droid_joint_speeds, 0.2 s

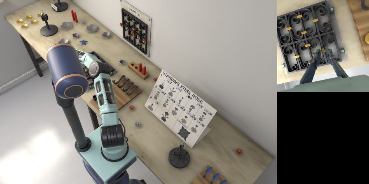R joints -57 69 45 56 -61 73 101, 265 636 60, 27 -1 -96, -1 -100 1, 22. Torso joints 398. Base. Camera -276 -530 1468, 41 45 -80, 74 -67 0

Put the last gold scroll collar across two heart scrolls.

[-0.03, 0.02, -0.03, -0.02, -0.02, 0.00, -0.02, 1.00, 0.000, 0.000, 0.000, 0.00]
